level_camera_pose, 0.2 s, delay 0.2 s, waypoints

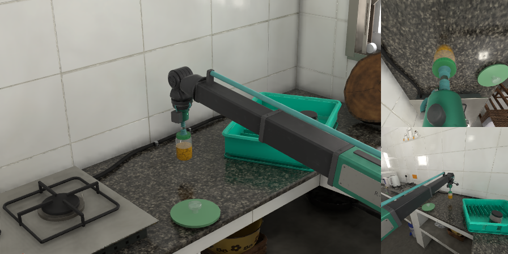R -49 761 1686, 0 100 0, 79 0 -62, 0. Camera 1793, -1 40 92, 100 3 0
R488690672500600500579500438000

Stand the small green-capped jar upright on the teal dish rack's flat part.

R488689672499600501579501438000
